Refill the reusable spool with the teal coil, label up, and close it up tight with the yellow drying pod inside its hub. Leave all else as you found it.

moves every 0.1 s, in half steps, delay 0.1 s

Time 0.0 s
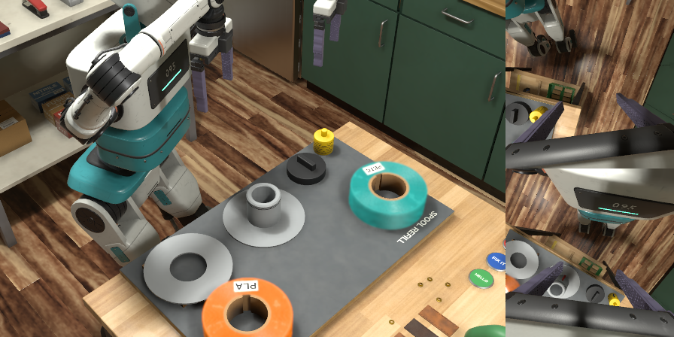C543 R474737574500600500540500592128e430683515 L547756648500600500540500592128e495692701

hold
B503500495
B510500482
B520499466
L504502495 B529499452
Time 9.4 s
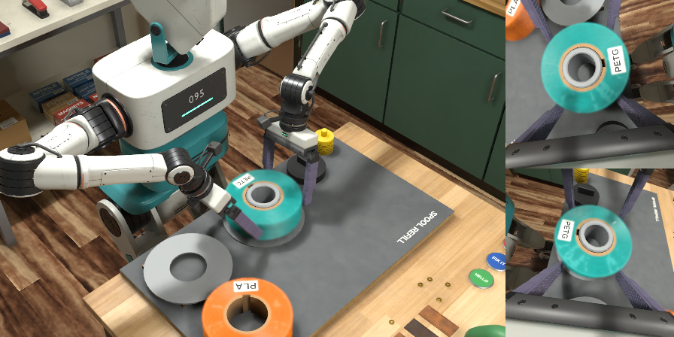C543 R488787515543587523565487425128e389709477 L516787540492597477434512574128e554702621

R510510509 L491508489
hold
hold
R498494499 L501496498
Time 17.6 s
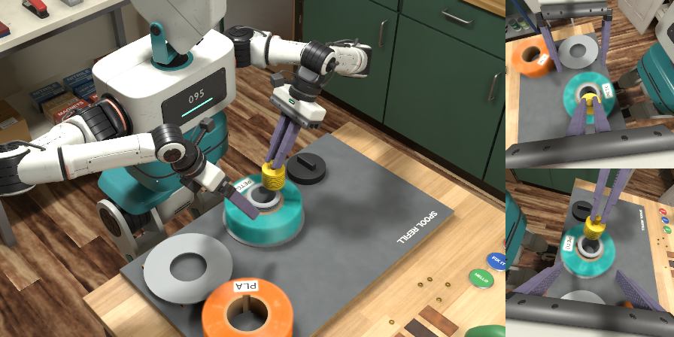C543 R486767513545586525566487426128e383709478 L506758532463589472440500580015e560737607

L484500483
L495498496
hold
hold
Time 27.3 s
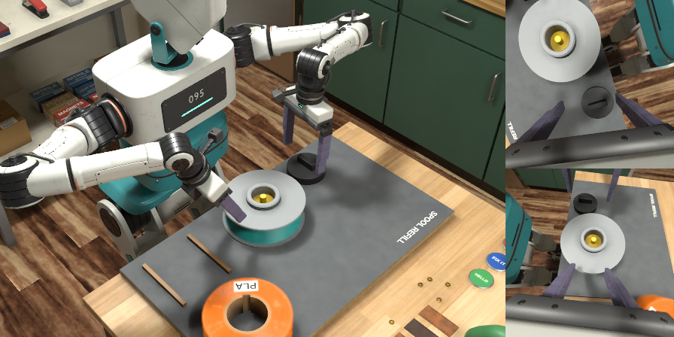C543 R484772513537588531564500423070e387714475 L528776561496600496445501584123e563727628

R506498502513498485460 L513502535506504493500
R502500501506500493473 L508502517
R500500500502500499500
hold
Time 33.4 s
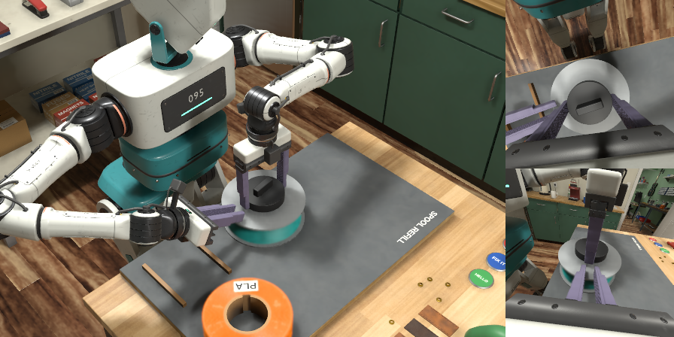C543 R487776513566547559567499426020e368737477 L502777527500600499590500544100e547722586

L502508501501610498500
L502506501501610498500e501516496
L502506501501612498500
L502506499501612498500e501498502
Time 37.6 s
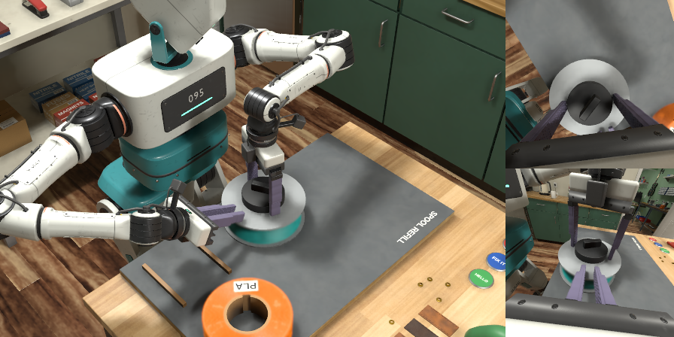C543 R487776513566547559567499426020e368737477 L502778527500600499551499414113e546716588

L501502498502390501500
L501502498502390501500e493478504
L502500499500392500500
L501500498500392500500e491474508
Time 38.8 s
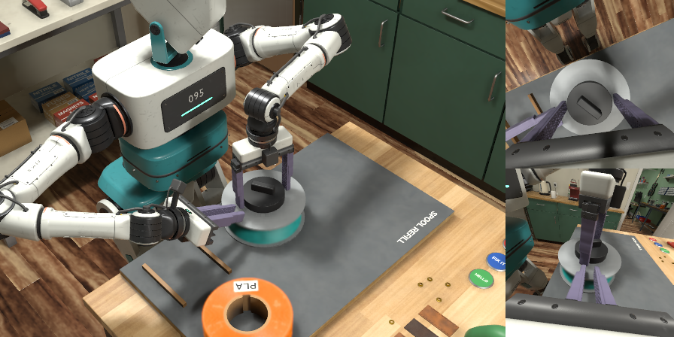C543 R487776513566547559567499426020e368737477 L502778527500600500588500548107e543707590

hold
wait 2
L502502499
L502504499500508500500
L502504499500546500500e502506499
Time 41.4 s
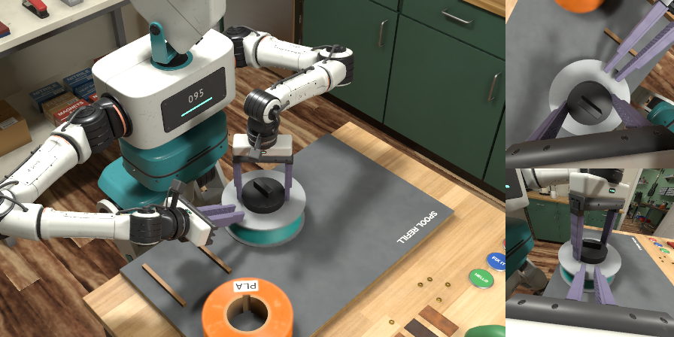C543 R487776513566547559567499426020e368737477 L502778527500600500401500510100e547726585

hold
hold
hold
hold
L499500504502508501524
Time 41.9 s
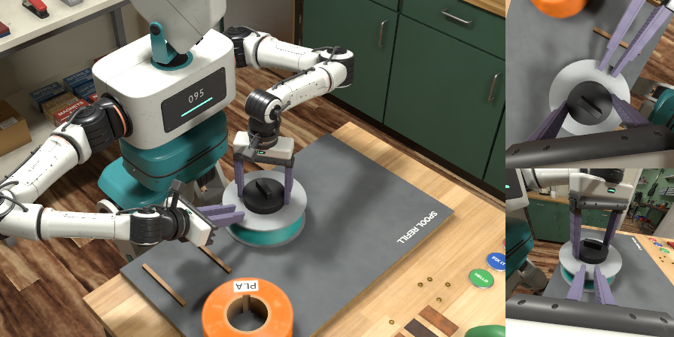C543 R487776513566547559567499426020e368737477 L502778527500600499402500522100e547727585

hold
hold
hold
hold
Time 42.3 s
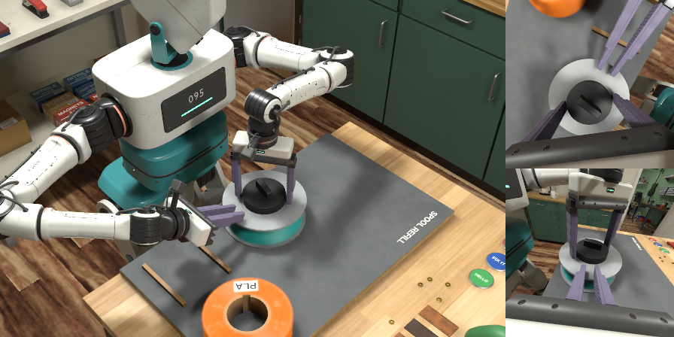C543 R487776513566547559567499426020e368737477 L502778527500600500403500524123e547727585

hold
R496522501 L501498496
R496508501 L501480498
R496488501496498505540 L501456498e493468502
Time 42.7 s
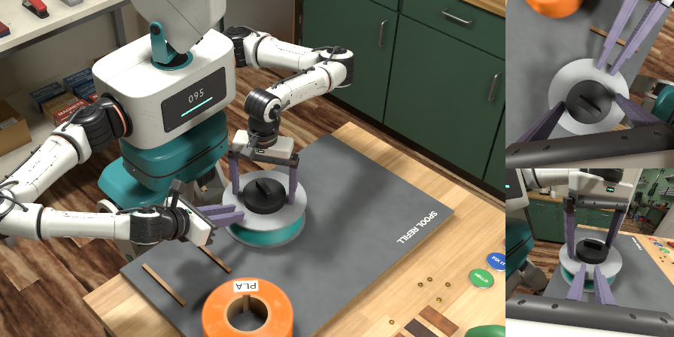C543 R487776513565547559567499426020e368737477 L502778527500600500403500525124e547727585

R492462500497498503540 L501432504e489438509
R480438498498500501540 L506420514e492436519
R461438497499500502540 L516430538e509458534
R448446493499500502540 L528450562e525464557
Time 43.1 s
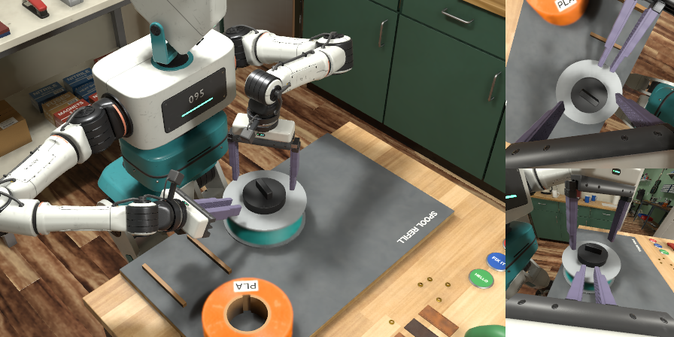C543 R484769513564550559568499426020e366736478 L503764529500600500403500526124e545717587

R444452492500500500540 L534464575e532466574
R448456493500498500520 L534472577e531480572
R460468494 L528482562e525494555
R473478494 L521488544
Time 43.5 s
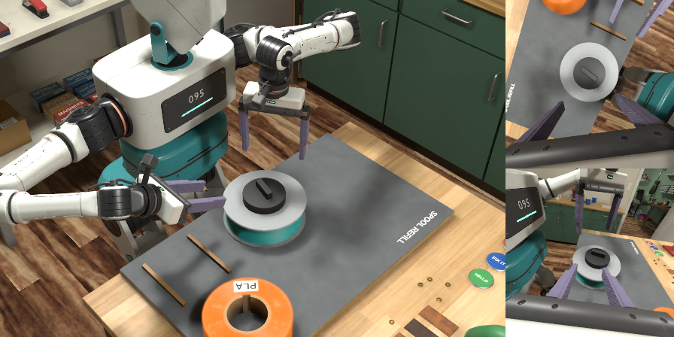C543 R473758511564550558568499426068e357737484 L509755544500600499403500526124e551710602

R484488497 L510494524
hold
hold
hold
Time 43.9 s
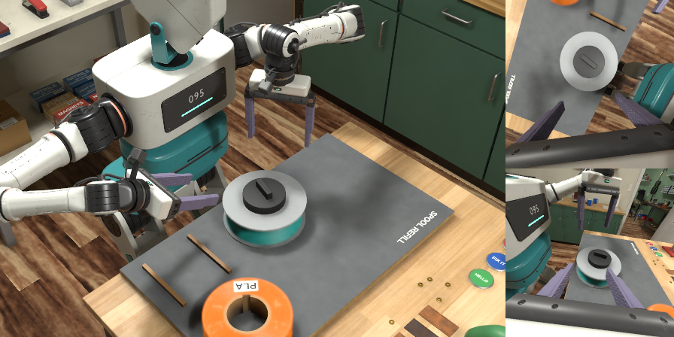C543 R469754511563550559568500427080e354738486 L512753550500600500403500525124e554710608

hold
hold
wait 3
L498502501
hold
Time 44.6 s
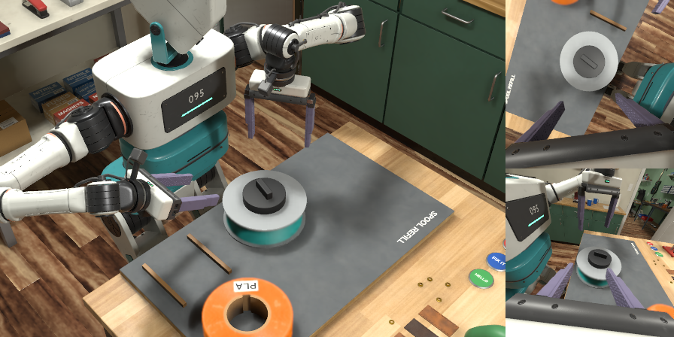C543 R469755511563550559568500427080e354738486 L512753550500600500403500525124e554710607

L500500500
hold
hold
hold
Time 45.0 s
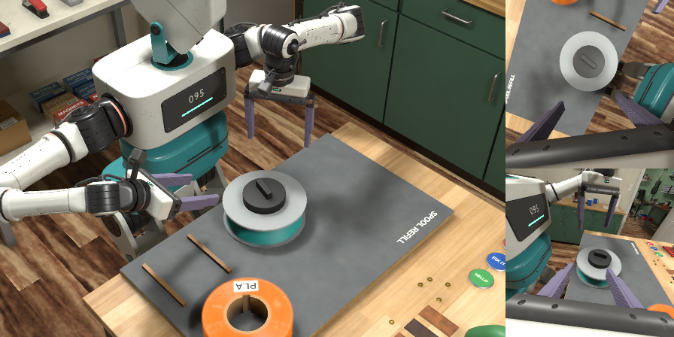C543 R469755511563550559568500427080e354738486 L512753550500600500403500525124e554710607

hold
hold
hold
hold
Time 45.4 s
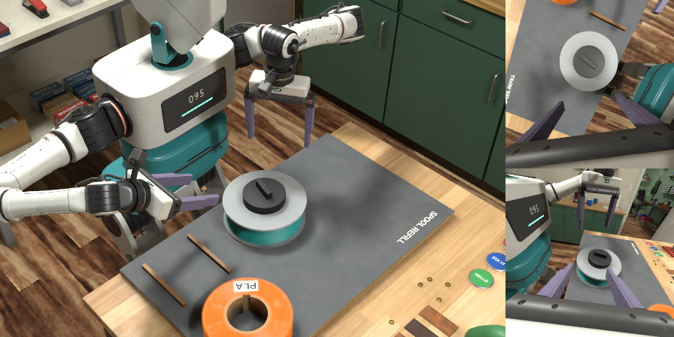C543 R469755511563550559568500427080e354738486 L512753550500600500403500525124e554710607

done
